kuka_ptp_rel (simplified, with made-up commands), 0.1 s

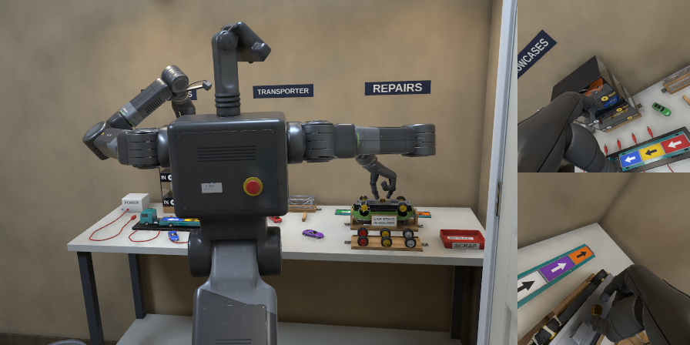R joints 76 67 -89 98 49 -93 116, 452 -481 114, 1 1 -100, 14 -99 -1, 13, tips 15 27 124, 16 67 125, 6 43 74, -10 40 66, -21 39 59. L joints 83 43 -49 112 62 -106 53, 475 194 365, 0 0 -100, -100 0 0, 96, tips 15 12 123, 21 -106 124, 4 -106 125, -13 -107 122, -28 -104 102. Torso joints 328. Base. Camera -1241 -144 669, 96 6 -26, 5 -100 -5

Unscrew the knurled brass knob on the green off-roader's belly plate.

R: PTP_REL {A1 0.16, A2 -3.12, A3 0.79, A4 -5.90, A5 4.09, A6 -4.05, A7 6.91}
R: GRIP(12.9)
L: PTP_REL {A1 0.05, A2 -0.03, A3 0.02, A4 -0.02, A5 0.02, A6 -0.05, A7 0.00}
